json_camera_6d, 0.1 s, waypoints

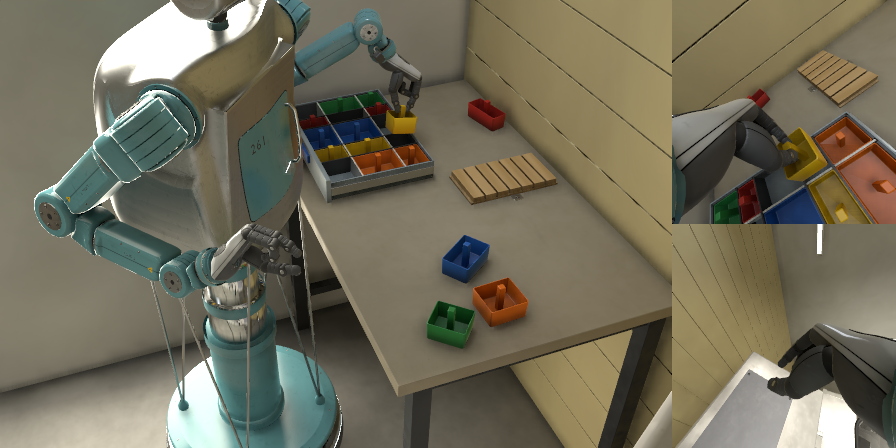R -69 58 1236, 92 30 -25, 7 -75 -66, 11, tips 15 28 125, 15 65 126, 6 43 74. L 165 -288 1911, -7 90 44, -95 8 -31, 2, tips 15 -35 124, 16 -58 125, 7 -45 62. Base. Camera 1107, -3 -78 -62
{"right": {"position": [-0.069, 0.058, 1.236], "rotation": [0.384, -0.589, 0.711, 0.068, -0.750, -0.658], "gripper": 0.011, "thumb": [0.015, 0.028, 0.125], "index": [0.015, 0.065, 0.126], "middle": [0.006, 0.043, 0.074]}, "left": {"position": [0.165, -0.288, 1.911], "rotation": [0.318, 0.433, -0.843, -0.946, 0.081, -0.315], "gripper": 0.002, "thumb": [0.015, -0.035, 0.124], "index": [0.016, -0.058, 0.125], "middle": [0.007, -0.045, 0.062]}, "base": [0.000, 0.000, 0.000]}

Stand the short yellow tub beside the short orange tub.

{"right": {"position": [-0.068, 0.059, 1.237], "rotation": [0.381, -0.588, 0.714, 0.081, -0.748, -0.659], "gripper": 0.011, "thumb": [0.015, 0.028, 0.125], "index": [0.015, 0.066, 0.125], "middle": [0.006, 0.043, 0.073]}, "left": {"position": [0.166, -0.288, 1.911], "rotation": [0.318, 0.432, -0.844, -0.945, 0.080, -0.316], "gripper": 0.000, "thumb": [0.016, -0.045, 0.121], "index": [0.018, -0.047, 0.122], "middle": [0.007, -0.044, 0.063]}, "base": [0.000, 0.000, 0.000]}
